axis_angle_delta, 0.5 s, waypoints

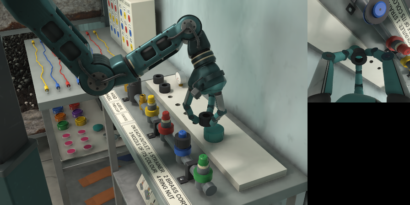R 253 -420 962, 1 0 -100, 59 81 0, 35, tips 0 -25 152, 22 13 152, -22 13 152. Base. Camera -560 -566 1468, 82 30 -48, 32 -95 -5

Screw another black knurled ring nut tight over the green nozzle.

position: -14.3 -2.1 3.2; rotation: 0.00 0.02 1.00 18.7; gripper: 2.0; thumb: 0.0 1.3 -0.5; index: -1.6 -0.9 -0.8; middle: 1.6 -0.9 -0.7
base: 0.0 0.0 0.0
